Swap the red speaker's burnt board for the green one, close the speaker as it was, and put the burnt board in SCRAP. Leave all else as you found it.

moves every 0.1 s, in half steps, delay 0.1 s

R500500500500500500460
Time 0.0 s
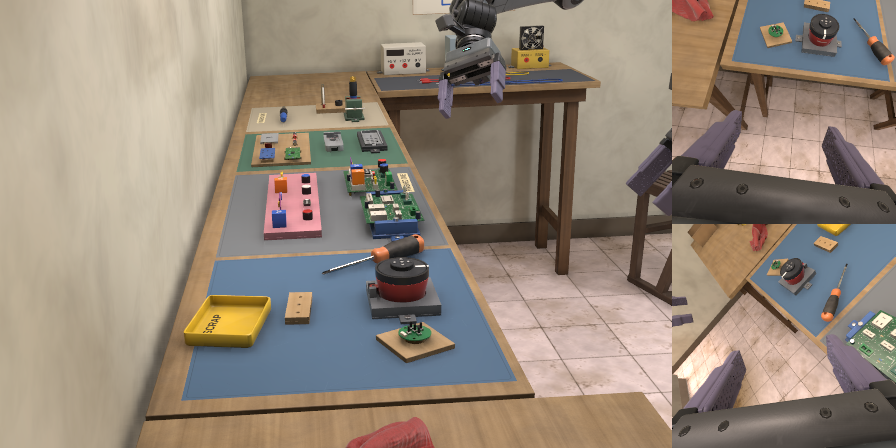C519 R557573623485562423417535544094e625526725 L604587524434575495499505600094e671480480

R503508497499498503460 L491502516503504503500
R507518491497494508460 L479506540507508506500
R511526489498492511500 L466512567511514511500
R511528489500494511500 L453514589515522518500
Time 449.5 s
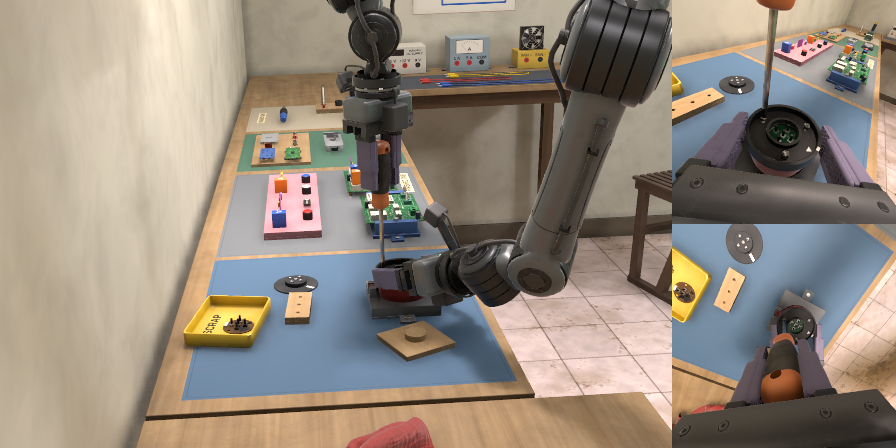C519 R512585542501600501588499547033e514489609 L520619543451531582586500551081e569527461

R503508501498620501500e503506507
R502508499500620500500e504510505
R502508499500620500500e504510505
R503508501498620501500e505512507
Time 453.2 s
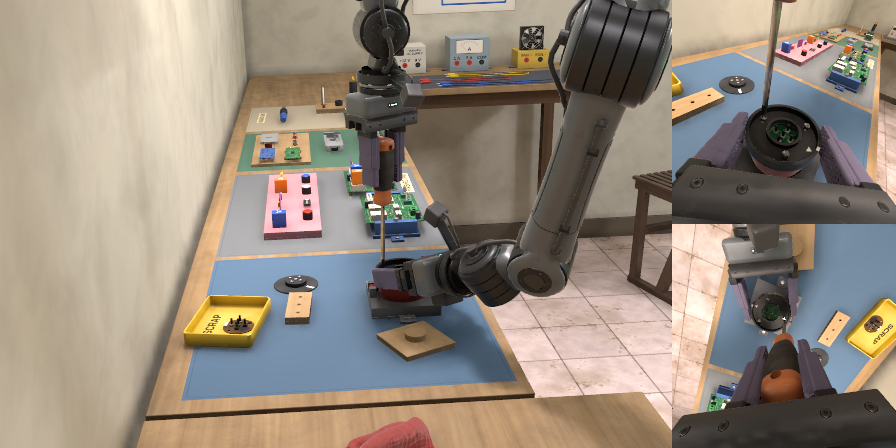C519 R513583542499600500426499433033e510462596 L520619543451531582586500551081e569527461

R502510499500476500500
R500516500500498500500e502528510
R500512500500544500500e502556533
R500508500500592500500
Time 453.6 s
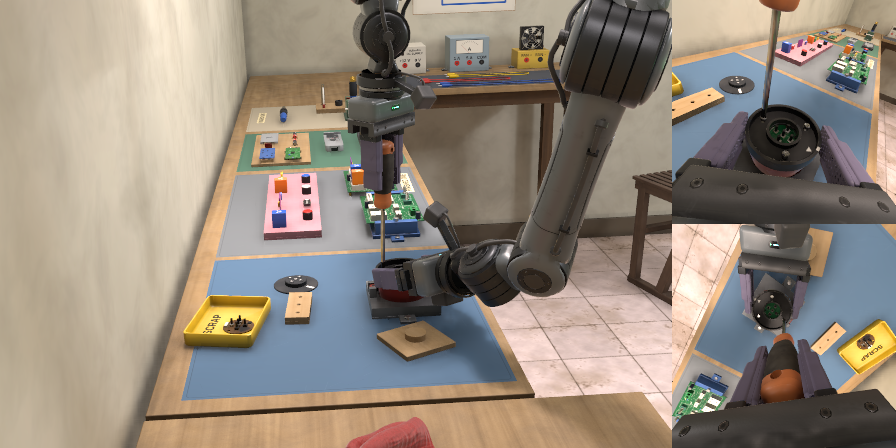C519 R513585542499600501429500429033e510469598 L520619543451531582586500551081e569527461

R498508501498614501500
R498508501498616501500
R500508500498590501500
R500508500498560501500
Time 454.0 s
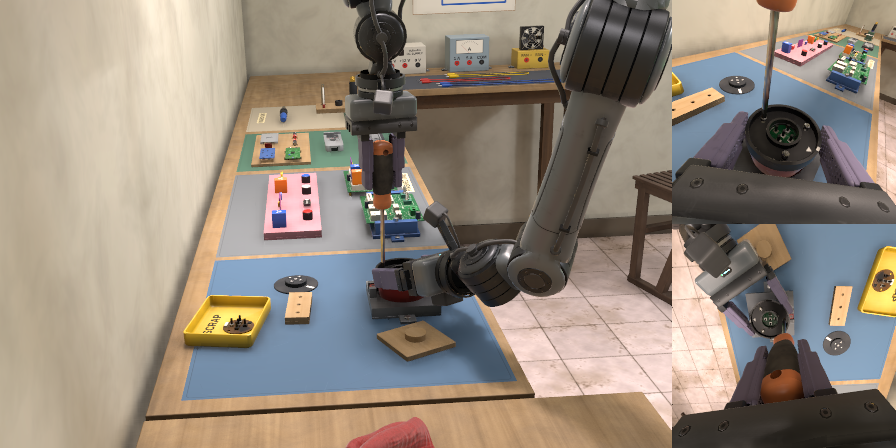C519 R513585541500600501400500501033e511478604 L520619543451531582586500551081e569527461

R500508500500546500500
R500508500500542500500
R501508502498540501500e501508504
R501508502498544501500e501506502
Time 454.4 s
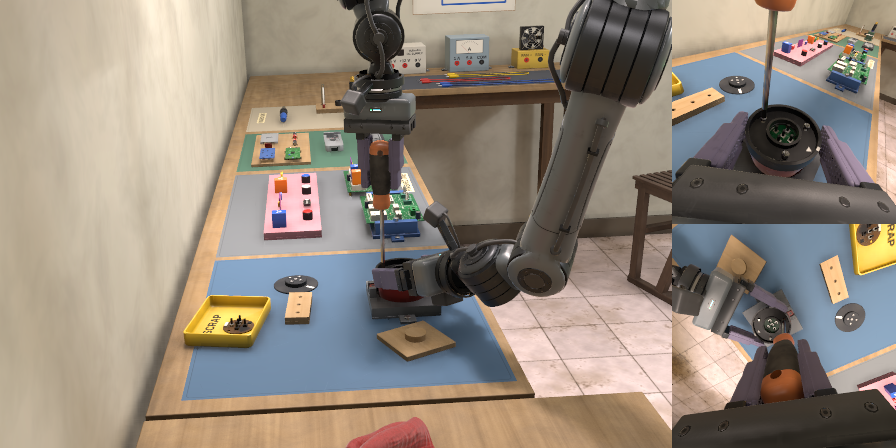C519 R513585541500600501407500537033e511480605 L520619543451531582586500551081e569527461

R500508500500572500500
R500508500501602502500
R501508502499616503500
R501508502498620501500
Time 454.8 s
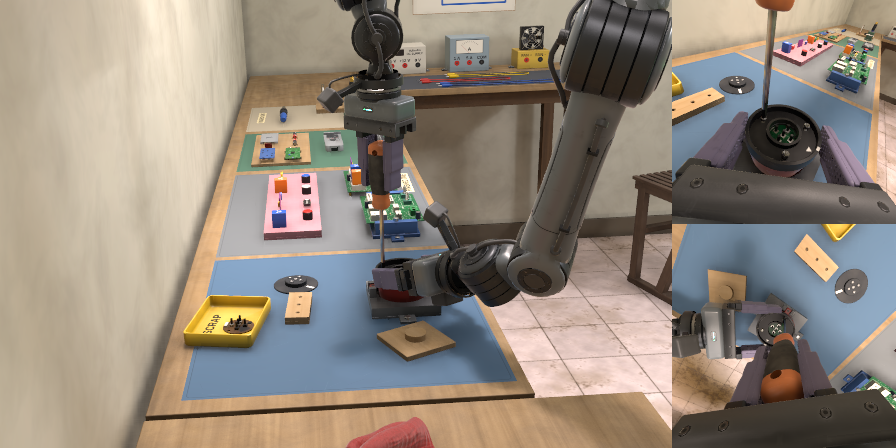C519 R513585541500600501451499587033e513485607 L520619543451531581586500551081e569527461

R499508503500620500500e509524512
R500508500500620500500e507516506
R500506500500620500500e503508503
R501506502500620500500e502506506
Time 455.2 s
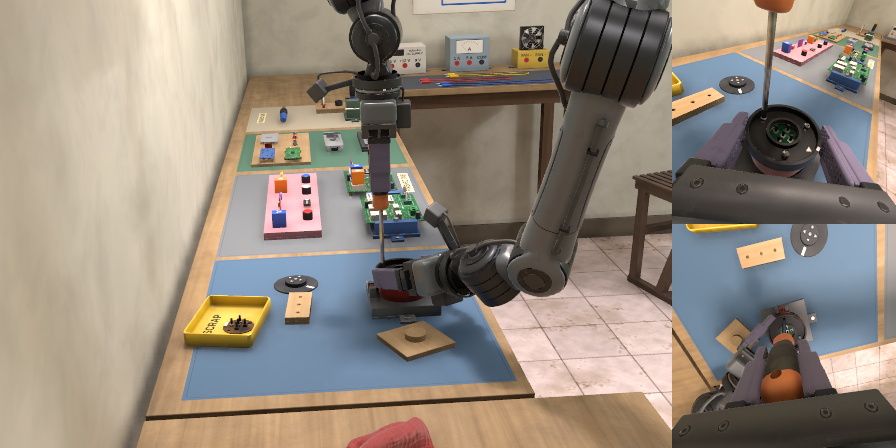C519 R512585542501600501537499593033e514489608 L520619543451531582586500551081e569527461

R501506502500622500500e500502506
R503506501500620500500e505512507
R502506499500620500500e504508505
R503506501498620501500e505510507
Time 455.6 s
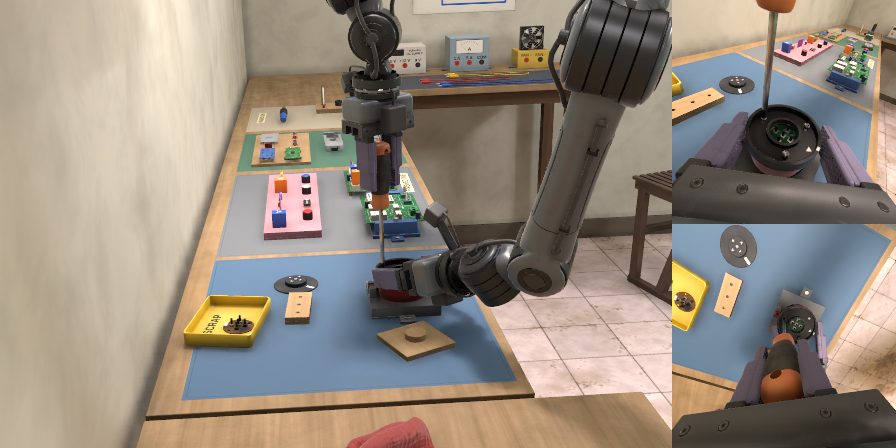C519 R512585542501600500592499540033e515490609 L520619543451531582586500551081e569527461

R503506501498620501500e503508507
R502506499498620501500e501506504
R500506500500620500500e503508503
R502504499500616500500e504510505
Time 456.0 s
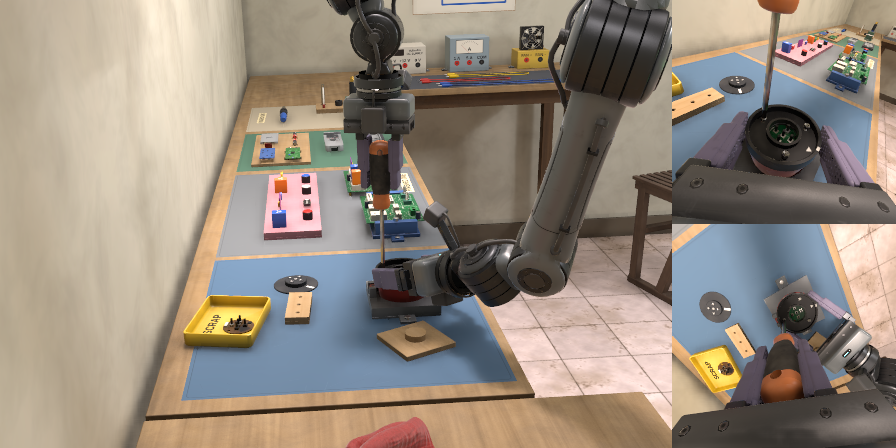C519 R513585542500600500588500453033e515491610 L520619543451531582586500551081e569527461

R502498499498576501500
R500490500498524501500
R500488500500460500500
R499492498500410500500e486466492
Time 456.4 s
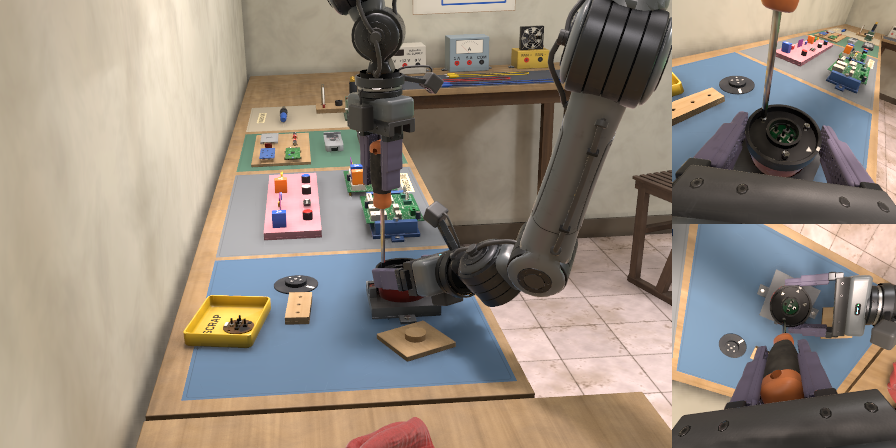C519 R513584542500600499564500423033e515491611 L520619543451531582586500551081e569527461

R499498498500388500500e484460487
R498500501500382500500
R498500501500382500500
R499498498500382500500
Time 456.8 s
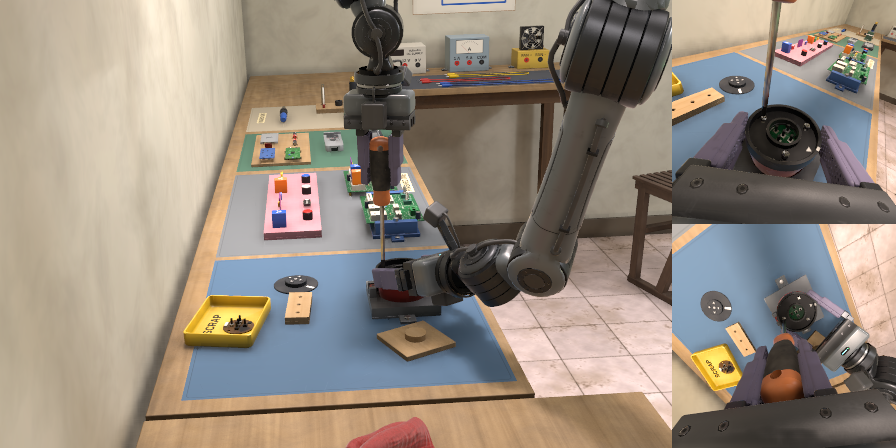C519 R513583542500600500600500496033e512483608 L520619543451531582586500551081e569527461

R499498498500382500500e489460478
R500500500500382500500
R500500500500382500500
R502500499502382499500e495458472
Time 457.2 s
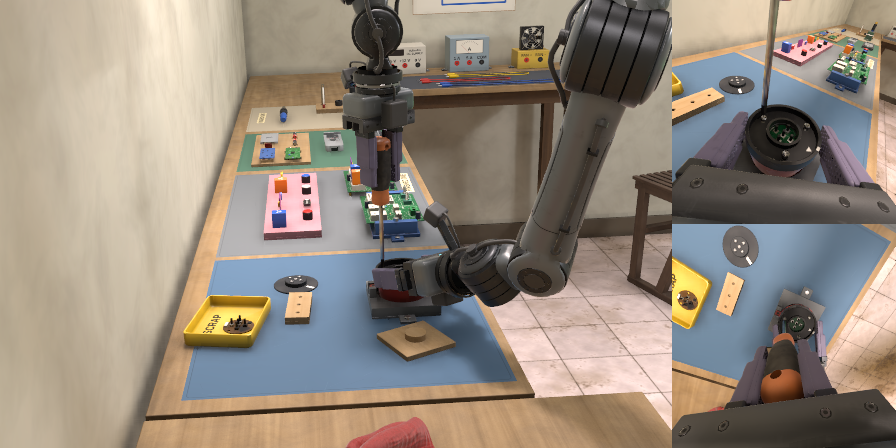C519 R513583542501600500566500576033e510475604 L520619543451531582586500551081e569527461

R500498500502382499500
R500498500500382500500
R500500500499382498500
R500500500500382500500e500476483
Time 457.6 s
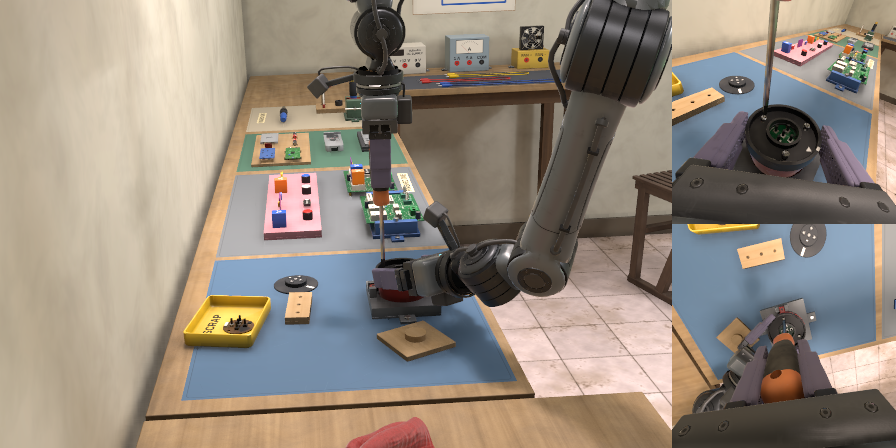C519 R513583542500600501482499598033e510466597 L520619543451531582586500551081e569527461

R500500500500382500500e500492496
R503500501500382500500e500502504
R500498500499382498500e500500504
R500500500500386500500e500494500
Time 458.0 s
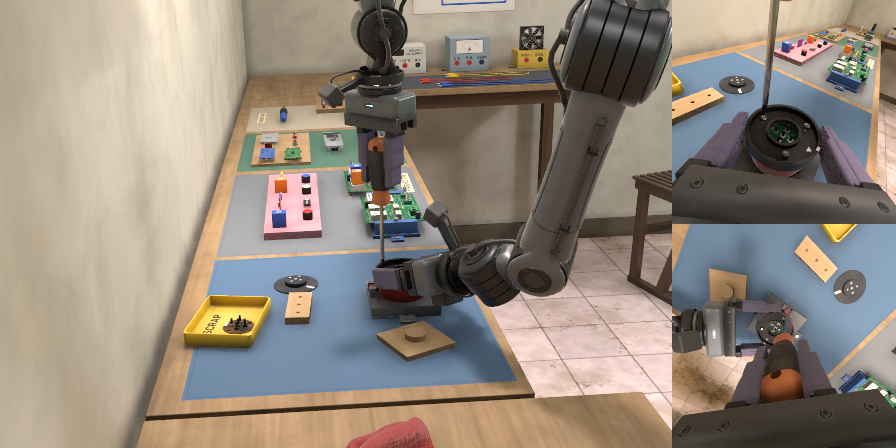C519 R513583542500600501412499547033e510465597 L520619543451531582586500551081e569527461

R498500501500412500500
R502500499500444500500e500500500
R500498500500458500500e498506507
R501500502500462500500
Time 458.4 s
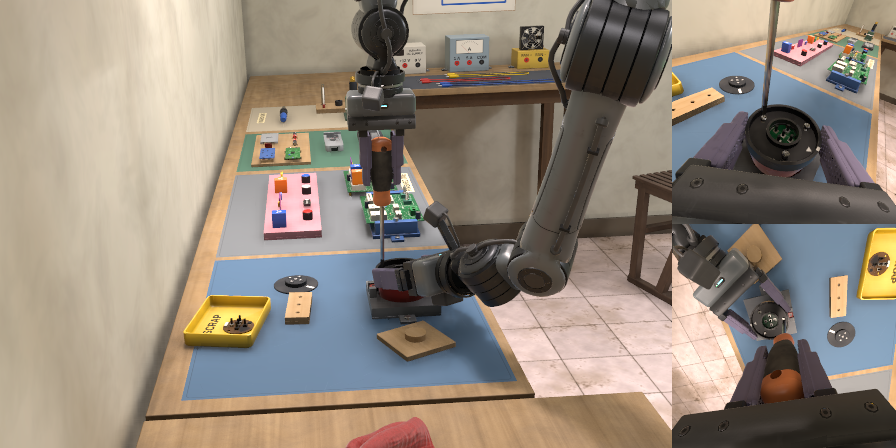C519 R513583542499600501400499490033e510465597 L520619543451531582586500551081e569527461

R500500500500462500500
R500498500500462500500e500496500
R500498500500462500500e499506509
R498500501500462500500
